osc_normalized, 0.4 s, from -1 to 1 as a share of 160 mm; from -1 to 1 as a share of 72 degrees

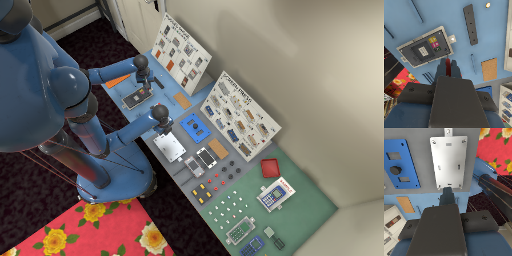R 367 -271 135, 0 0 -100, -99 -15 1, 0. L 464 43 99, 0 -1 -100, 84 -54 0, 14. Base. Camera 151 -775 1407, 25 31 -92, 79 -62 0

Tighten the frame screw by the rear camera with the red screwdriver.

[0.000, 0.000, 0.000, 0.000, 0.000, 0.000, 0.99, -0.004, 0.001, 0.001, 0.004, 0.004, 0.663, 0.99, 0.000, 0.000, 0.000]
